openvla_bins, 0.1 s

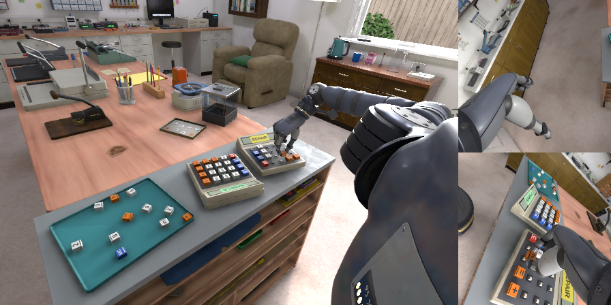R 192 -5 865, -6 84 55, -91 17 -37, 7, tips 15 32 124, 15 62 125, 6 45 63, -10 42 56, -22 42 51. L -271 202 102, -6 83 55, 98 15 -13, 96, tips 15 12 123, 21 -106 124, 4 -106 125, -13 -107 122, -28 -104 102. Base. Camera 534, 6 -83 -55

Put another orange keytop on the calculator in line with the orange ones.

127 132 130 131 133 120 0 128 128 128 128 128 128 128 128 128 128 128 128 128 128 128 128 128 128 128 128 128 255 128 128 128 128 128 128 128 128 128 128 128 128 128 128 128 128 128 128
